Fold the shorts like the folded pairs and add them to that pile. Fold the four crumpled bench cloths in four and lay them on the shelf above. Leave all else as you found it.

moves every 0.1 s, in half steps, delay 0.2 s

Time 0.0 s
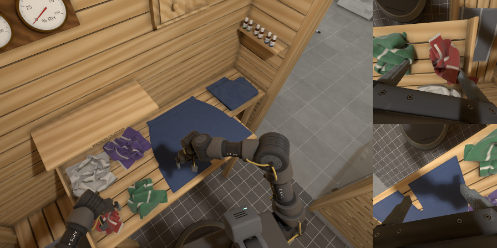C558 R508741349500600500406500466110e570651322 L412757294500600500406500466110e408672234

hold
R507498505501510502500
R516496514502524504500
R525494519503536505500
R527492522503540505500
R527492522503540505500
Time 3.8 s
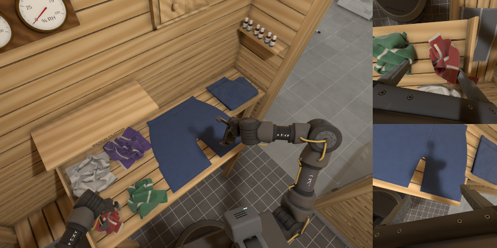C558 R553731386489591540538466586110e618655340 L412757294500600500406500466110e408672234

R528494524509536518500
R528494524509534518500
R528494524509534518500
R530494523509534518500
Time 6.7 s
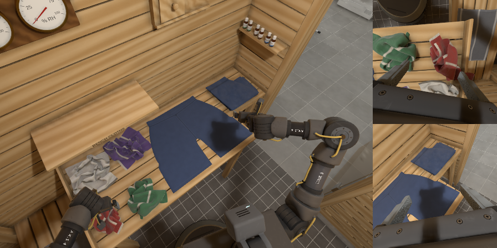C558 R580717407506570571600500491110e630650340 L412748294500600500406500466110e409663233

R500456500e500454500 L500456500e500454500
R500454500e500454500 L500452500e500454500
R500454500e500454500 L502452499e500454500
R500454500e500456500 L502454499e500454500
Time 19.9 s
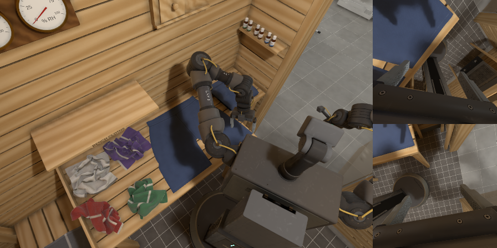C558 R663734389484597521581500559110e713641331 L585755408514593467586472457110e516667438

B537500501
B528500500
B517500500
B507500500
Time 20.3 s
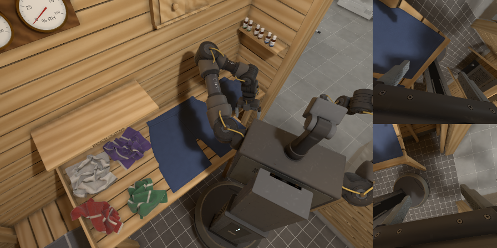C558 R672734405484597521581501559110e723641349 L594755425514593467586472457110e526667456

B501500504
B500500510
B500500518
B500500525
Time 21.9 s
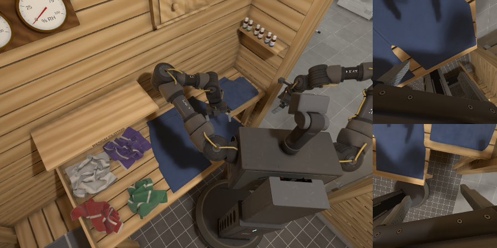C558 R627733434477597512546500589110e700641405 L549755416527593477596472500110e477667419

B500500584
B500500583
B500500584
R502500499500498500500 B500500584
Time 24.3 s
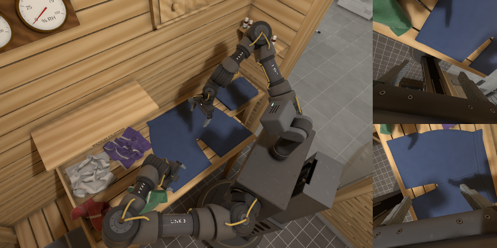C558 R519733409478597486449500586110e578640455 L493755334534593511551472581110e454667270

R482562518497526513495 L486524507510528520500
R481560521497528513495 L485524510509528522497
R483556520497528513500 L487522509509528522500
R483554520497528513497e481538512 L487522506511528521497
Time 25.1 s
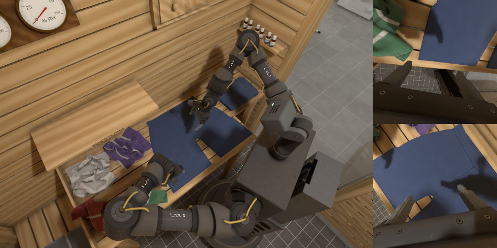C558 R513753416461592494479498598096e572654461 L488763336514598514581480556096e453669276

R481544525497526513500 L490518507511528521500
R481540525497526513495 L491518504511528521495
R479536524499526512500e490550512 L491518504510528520500e497510508
R477534525499528512497e491558513 L491518504510530520497
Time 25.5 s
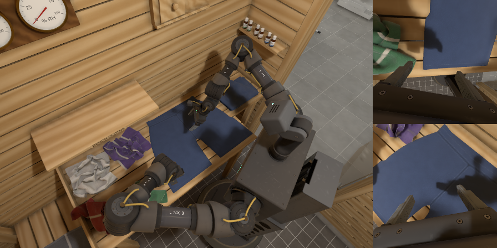C558 R509763421453588500497498600091e569663463 L486766338504598519592489538091e452671279

R476532528500526513500 L494516505512530514500
R471530528503526514496 L496516504513530509496
R462528523504526513500 L497516504515532504500
R454526519504526513497 L497516504515532499497
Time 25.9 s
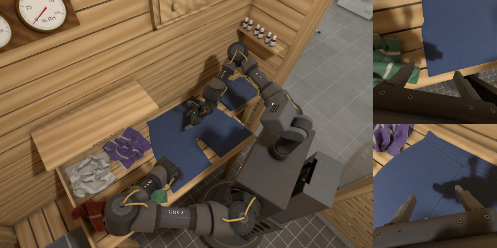C558 R504770427447584509516500599084e567674466 L484770339497596526598498518084e451674280

R445524516504524513500 L499516503514532497500
R441524516506524513497 L500514504514532497497
R436522514507524514500 L503512505515534499500
R431520510507526514496e439528446 L502512504515534499496
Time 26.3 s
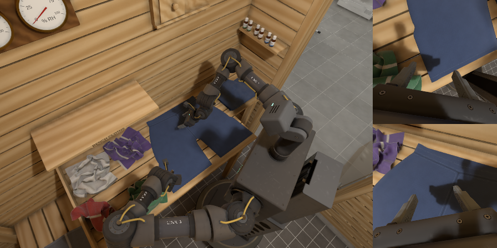C558 R495775431442579521533499594078e560681462 L484773340504593536600498495078e451683269

R430520508505526515500e442532446 L501514502514534497500
R428516507505526515497e445534445 L501514502514534497497
R430516508506524513500e448538446 L503514501516534496500
R433514509506524513496e453538443 L503516501514534497496
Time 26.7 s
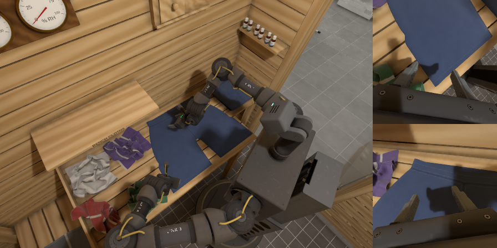C558 R481779433440572535549499587071e549687453 L484776340514589542596498472071e452690259

R437514509505522511500e459538449 L504516498513532496500
R440514510504520507496e466534450 L504516498513534494496
R443512511502516504500 L503518496512534492500
R443512511501514502496 L503518496512534492496
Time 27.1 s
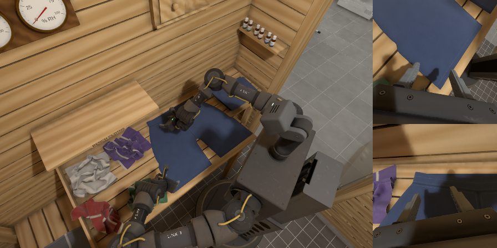C558 R468782435441566547562500578063e540694442 L485779340527585546587499451063e453695253

R444512508501512502500 L502520495512534492500
R443510506501512502496 L501520493512534492496
R441508507501514502500 L500522491511534490500
R445508507501514502500 L501520493509530491500
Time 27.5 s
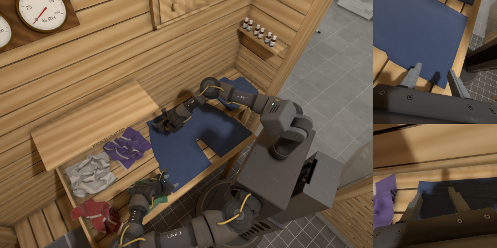C558 R457785437445565553570500572055e534700433 L485783340542579544573499432055e453698253

R464504505 L500512496506520495500
hold
hold
R502500499500500500500
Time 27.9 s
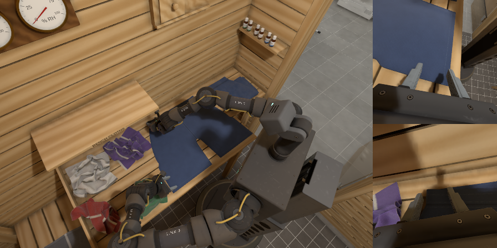C558 R447786438449564557575500566055e530706422 L485786338554574540560500420055e453701256

hold
R500500500
R502502499 L502504499
R504508503500502500500 L504510500
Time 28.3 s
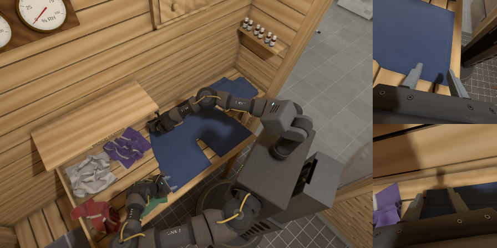C558 R447786438449564557575500566055e530706421 L485786338554574540560500420055e453701256

R505514502500504500497 L504514500
R504516503500504500500 L503516501
R504516503500504500500 L502516499
R504514503 L504516498
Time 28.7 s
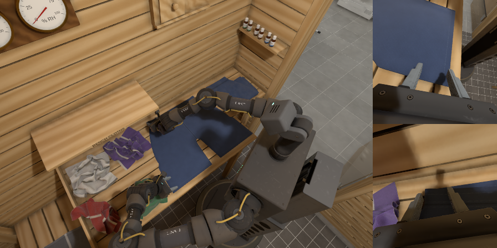C558 R448788438450564558576500565052e530707421 L486788338554574540560500420055e453702256

R504514503500504500500 L504514500
R504514503 L504514500
R504512503500504500500 L503512501
R504508503500502500497
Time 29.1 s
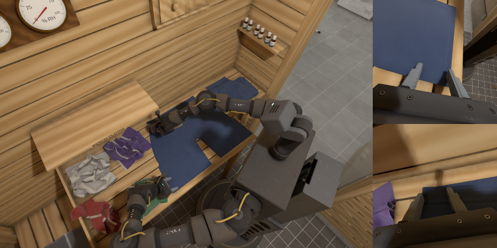C558 R449791439452564559578500563052e529710420 L486791338554574540560500420055e453704257

hold
L502500499
R500500500
hold
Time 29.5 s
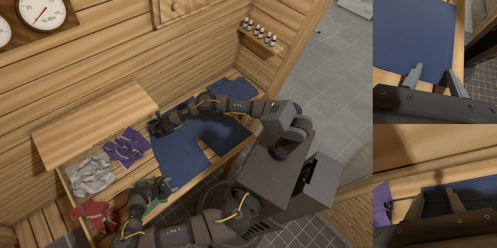C558 R449792439452564560578500562049e530711419 L486792338554574540560500420055e453705258

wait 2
R500504500 L500504500
R500506500 L500508500e497498508
R500506500
hold
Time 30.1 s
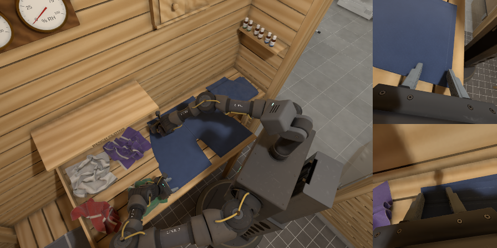C558 R449792439452564560578500562049e530712419 L487793338554574540560500420055e453705257

hold
R503504501500500500494 L498506501500500500492
R504504503500500500490 L497504504498500501490
R504504504 L496504506498500501490
R504504504499500498490 L495504507498500501490
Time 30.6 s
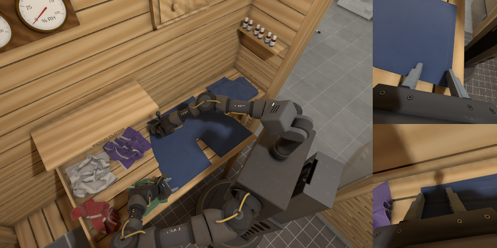C558 R449792439452564560578500562049e530712419 L486793338554574540560500420055e452704258

R504504504499500498492 L496504506500500500490
R504504504499500498490 L495504507500500500490
R504504504 L496504504500500500493
R505504506498500501494 L494504505500500500490
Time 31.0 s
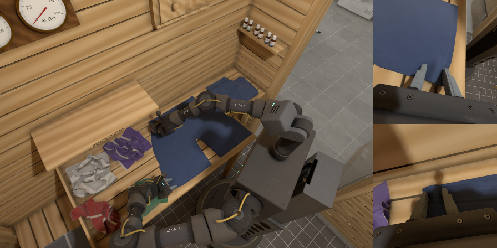C558 R450792440452564560578500562027e530712420 L486793339554574540560500420035e452704259

R505504506 L496504506
R504504504500500500494 L496504506499500503490
R504504507 L495504507499500503490
R504504507499500498494 L496504504498500501495
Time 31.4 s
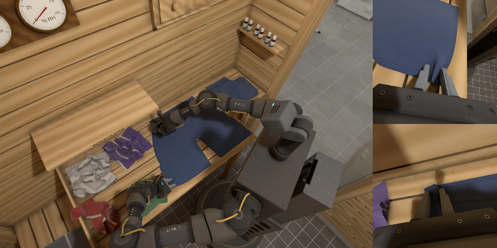C558 R451792440452564560578501563017e530711422 L485793340554574540560500420019e452704260

R505504506 L494504505
R505504506499500498495 L496504504500500500495
R506504508 L494504505
L494504505
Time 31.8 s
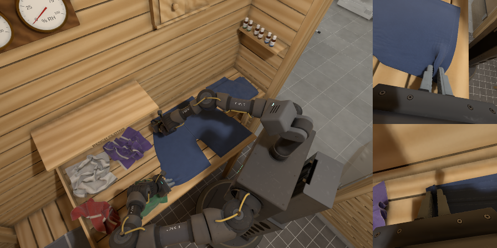C558 R452792441452564560578500563007e531711423 L484793341554574540560500420007e452704261

R504504507 L494504505
R504504507 L496504504
R504504507 L497504504
hold
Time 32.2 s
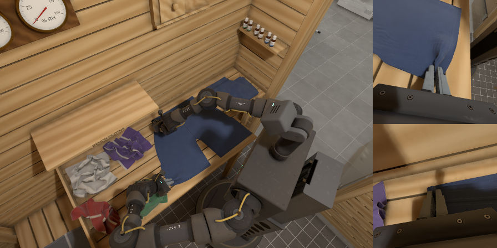C558 R453792441452564559578500563006e531710424 L484793342554574540560500420006e452704262

hold
hold
R503488505 L502480504
R505474506502500499500 L505454506
R508462507503500501500 L512436510500500500500
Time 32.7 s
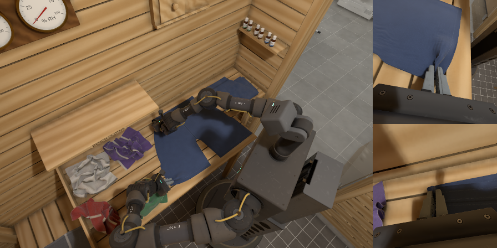C558 R453792442452564559578500563006e531710424 L484792342554574540560500420006e452704262

R509460504501498502490 L518434509
R510458506501498502500 L521434510501500497500
R511462508 L521436514
R512464510503500501500 L522440518
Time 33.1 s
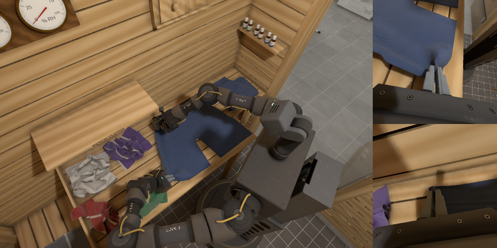C558 R455785443451564559577500563005e532705428 L486781344554574540560500420005e452699260

R512466510 L526442521502500499495
R515468512501498502500 L531444522e498470510
R516470514501498502500 L537448524501498497500
R519472515 L539452528
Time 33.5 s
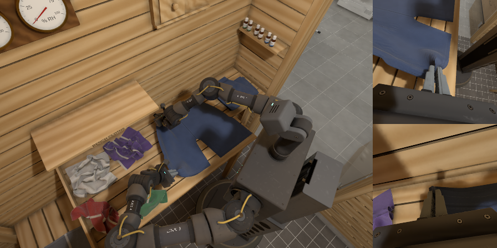C558 R457778444451563560577500564005e534700432 L491769347554573541560500420005e451694260

R520474517 L540454531
R521476516 L541458533500498500500
R521478516503498501500 L544460534
R521480516 L547464535502498499500
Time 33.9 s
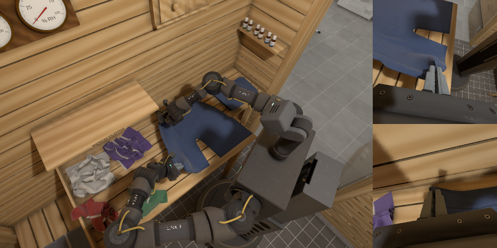C558 R461773447450562560577500564005e536695437 L498759353555573542561500421003e451689263

R522482518 L547466535501498497500
R523482520 L547470537
R523484520 L549474536500496500500e500480554
R525486519500498500500 L550476537
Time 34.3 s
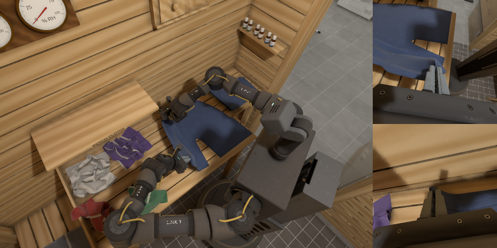C558 R465769450449562560576500565005e540692442 L507752360554572543562500422003e450686271

R525488519 L552476537
R525486519 L551476539500498500500
R525488519 L550480537
R525490519 L550482537500496500500
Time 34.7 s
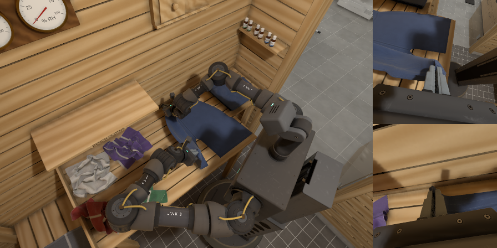C558 R470766454448562559575500566005e544689447 L517748367553572544563500423003e450682282

R525492519e521486521 L551484539
R526492521500498500500e520482521 L554486540500496500500
R524492521e522484522 L554488540
R526496521 L554492540498496501500
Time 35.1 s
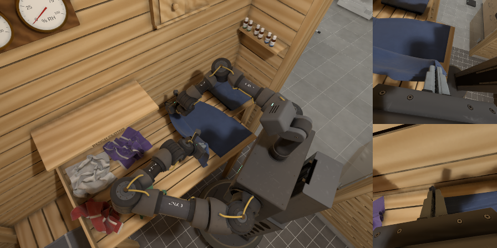C558 R475764458448562559575500566005e548687452 L527744375552573545565500424003e452680295

R525498519 L552496541
R526500521 L552498541500496500500e528486573
R525500519 L553500538500496500500
R528500520 L553500538501496502500
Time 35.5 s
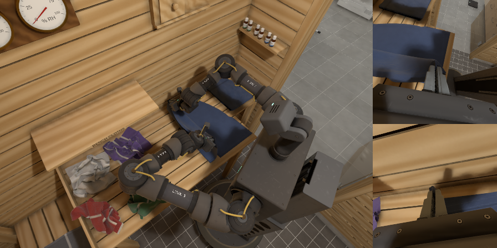C558 R480764462448562559575500566005e552685456 L538743383551573545567499425003e456677310

R527500518 L553502538501494502500
R526500521 L554502540500494500500
R526502521 L554504540500494500500
R526504521 L551508539
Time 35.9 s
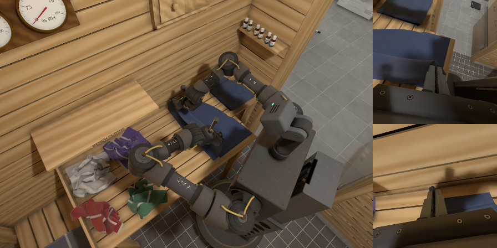C558 R485764465448562559575500566005e557684460 L548743391549574547569500428003e463675325

R525506519 L553510538498496501500
R525506519 L553512538498494501500
R524506517 L549512536e551498557
R517504512 L532508524
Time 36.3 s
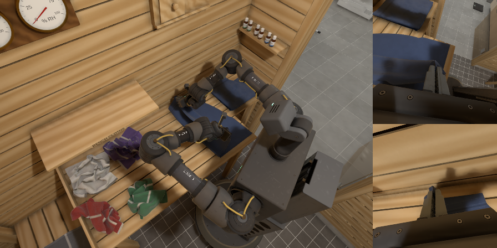C558 R490765469448562559575500566005e562684464 L559745398547574547571500430003e471676337

R507502505
L499498498502498499500
L498498496
hold
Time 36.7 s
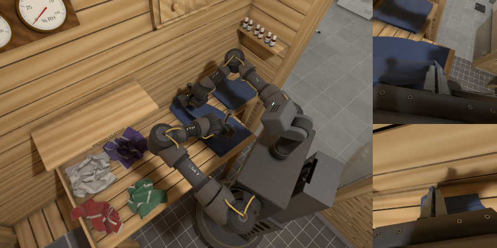C558 R493765472448562559575500566005e566685467 L564746403546575548572500431003e478675345

hold
hold
hold
hold
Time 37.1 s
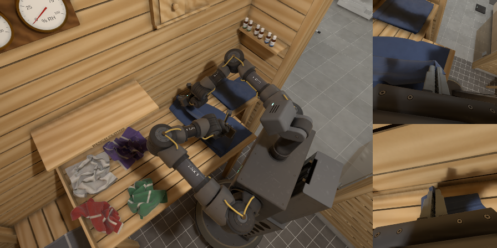C558 R493766471448562559575500566005e566685467 L564746403546574549573500432003e478676345

hold
hold
L500500500
hold
